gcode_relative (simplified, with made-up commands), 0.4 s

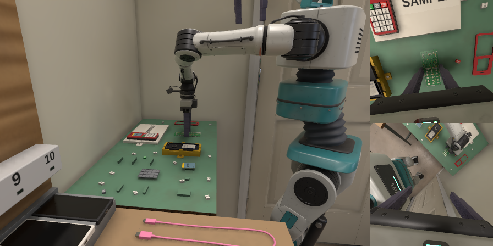R 313 -27 504, -4 -11 -99, 92 -40 1, 128. L 521 118 12, 0 0 -100, 52 -85 0, 53. Base. Camera -126 938 388, 60 -74 -30, -78 -63 0

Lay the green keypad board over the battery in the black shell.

T2 G91 G1 X-3.1 Y4.5 Z21.0 A0.0 B0.0 C0.0 S50.0
